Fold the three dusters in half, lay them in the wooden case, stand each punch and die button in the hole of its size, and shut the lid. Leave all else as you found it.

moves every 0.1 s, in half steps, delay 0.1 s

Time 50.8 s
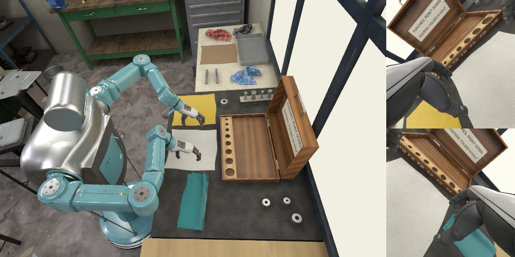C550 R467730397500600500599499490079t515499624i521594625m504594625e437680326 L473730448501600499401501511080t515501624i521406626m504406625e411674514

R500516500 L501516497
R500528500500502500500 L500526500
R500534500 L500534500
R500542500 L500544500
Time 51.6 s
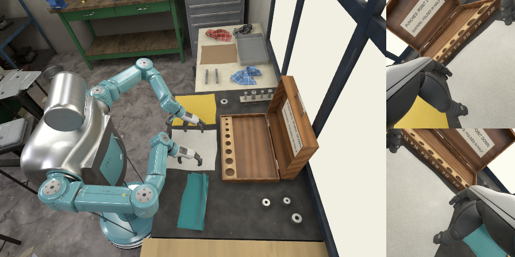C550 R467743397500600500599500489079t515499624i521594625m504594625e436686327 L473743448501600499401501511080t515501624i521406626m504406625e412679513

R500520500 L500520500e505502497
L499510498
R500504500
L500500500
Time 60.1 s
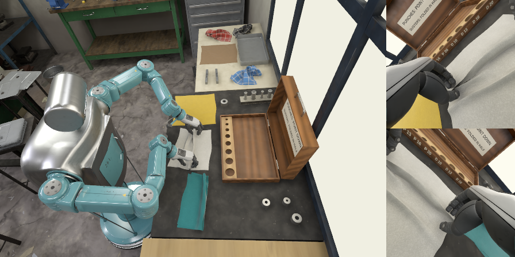C550 R465746397502600499599498489030t515524624i521570625m504570625e435688327 L474747447502600500401502511015t515465623i521434625m504436625e413681512

R496512501
R500510500
hold
Rt500497501 Lt500504501
hold
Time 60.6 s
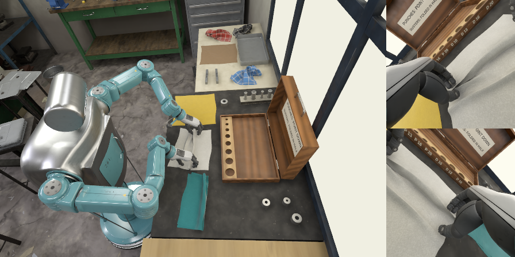C550 R464747398503600500599497489043t515519624i521577626m504577625e435689327 L474747447502600500401502511016t515466623i521434625m504436625e413681512

Rt501496501
hold
L496510501t500505501i500500501
R497508499t501495500 Lt500506501m500498501
Lt500506501m500498500
L497510502t500506501
R500506500 Lt500506501m500498500
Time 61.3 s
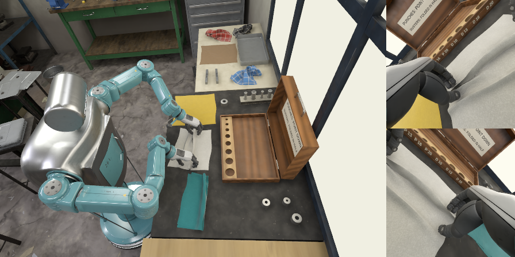C550 R464747397503600500599497489043t515519624i521577626m504577625e435689327 L474747447502600500401502511019t515468624i521434626m504435625e413681512

Rt500499501i500499500 L497508502
Rt501507499i500494499m500497499 Lt499506501
Rt500501500i500497500m500498500 Lt499506501i501500500
Rt501506499i500496499m500497499 Lt499506501
Rt501515497i500492498m500495499
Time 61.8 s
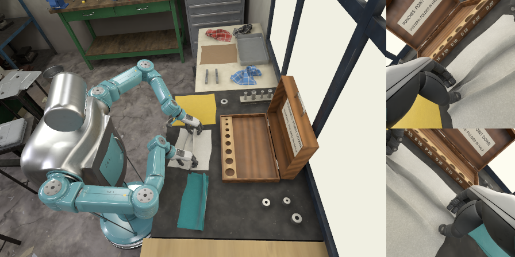C550 R464747398503600500599497489039t515520624i521573625m504575625e435689327 L474747447502600500401502511022t515471624i521434626m504434625e413681512

Rt500501500i500499500m500500501 L496510501t499506501i500501500
R502506499t501505499i500498500m500499500
R502506499t501506499i500496500m500497500
Rt501513497i500490498m500494498 Lt499506501i500501499
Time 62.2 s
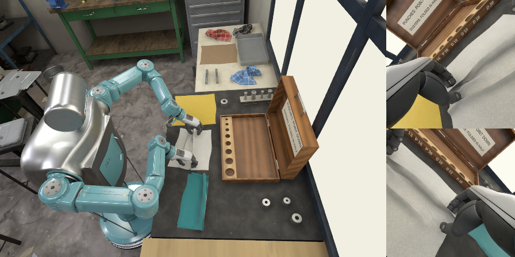C550 R464747398503600500599497489031t515525623i521570625m504573625e435689327 L474747448502600500401502511022t515471624i521434626m504434625e413681512

Rt502520495i500487497m500492498 Lt499507501
Rt503529490i500483494m500490497
R503504501t503523491i500486495m500491498
R500504500t501512496i499490497
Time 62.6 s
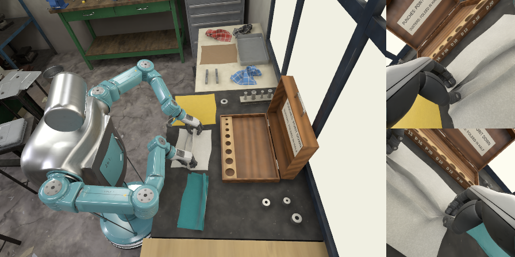C550 R464748397503600500599497489003t517542619i521558622m504564623e435689327 L474747447502600500401502511022t515471624i521435625m504434625e413681512

R500506500t500506499i499493499m500497501 L497508502t500504501i500498501
Rt499501501i499495500m500499501 Lt500497500i500501500m500501500
Rt500499501i500497500m500499501 L498510501t501493498i500504499m500502499
Rt499498501i500498500 L498510501t501485496i499509498m500505499
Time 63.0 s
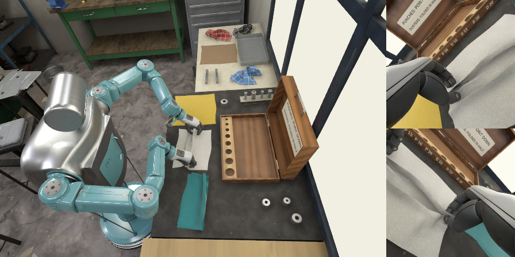C550 R464748398504600500599496489001t516543620i520557623m504561623e435689327 L474747448501600500401501511022t515471624i521434625m504434625e413681512

Rt499497501i500499500m500500501 Lt502477491i499514495m500509497
Rt500503499i500496499m500498500 Lt504469486i499518493m500512496
Rt501511496i500492497m500496499 Lt503476488i499516493m500512496
Rt502522490i499485493m501492497 Lt503476488i499517493
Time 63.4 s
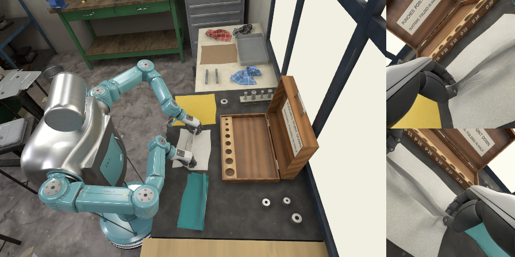C550 R464748398504600500599496489002t516540621i520556624m504560624e435689327 L474748447501600500401501511001t516457620i521443623m504440623e413681512

Rt503527486i499481491m501490496 L498506501t503475487i500519492m501508497
Rt503527485i499480490m501490496 L499508503m501509497
Rt504527485i500479490 L498510501t504474486i499521491m501509497
Rt503527485 Lm500510497
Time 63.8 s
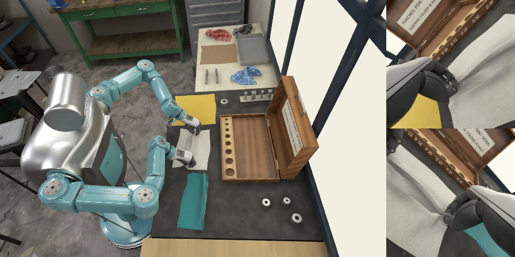C550 R464747398504600500599496489000t517543621i522555623m505556623e435689328 L474748448502600500401502511000t517456621i526444623m505443623e413681512

R499506498t502528485i497479490m500491496 L497508499t503474485
Ri499478490 Li497521490m500510496
Lt505473485i498522490
Rt503529484i499477489m500491496
Ri499477489 Lm501510496
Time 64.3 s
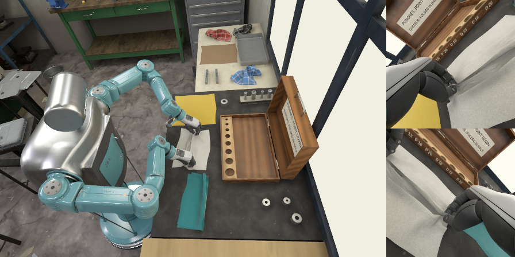C550 R464747398504600500599496489000t516543621i520555624m505555623e435689327 L473747447502600499401502511000t514455621i522444624m503445623e413681512

Lt506472485
Rm500491496 Li498523489
Rt503530483i498477488 Lm501510495
R500508500m500491496 L498508504m501511495
R500502500 L498502504t506471484
R498492501 L496494505
R497480502499500503500t503531483 L493480504502498503500
